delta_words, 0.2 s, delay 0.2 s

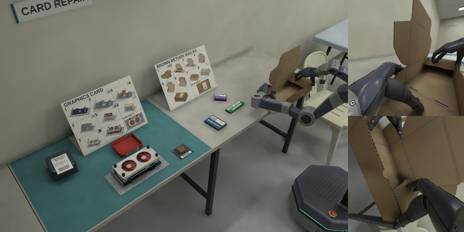R 877 1122 1740, 13 91 40, -89 -7 45, 96, tips 16 -11 124, 21 105 124, 4 108 125, -13 107 122, -28 104 102. L 637 1157 1652, 71 60 36, 9 43 -90, 96, tips 29 13 122, 23 -97 127, 4 -106 126, -13 -107 122, -28 -104 102. Base. Camera 1988, 0 63 78, 100 0 0

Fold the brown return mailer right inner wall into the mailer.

R right 12 down 5 away 17 tipnear 7 ccw 24t499501500i500502499m500498500l500500500 L right 3 down 6 near 1 tipaway 2 cw 1 tipleft 1t483503498i502502500m500500499r500500500 B500500500
